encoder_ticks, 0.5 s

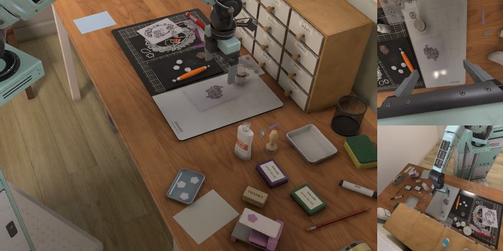R joints 45 52 3 79 -2 49 -16, 665 -530 887, 1 1 -100, -44 -90 -2, 110. Torso joints 682. Camera -295 -1049 1767, 58 38 -72, 55 -83 1
2557,2642,2081,2949,2027,2604,1871,110,682

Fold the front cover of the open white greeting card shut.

done
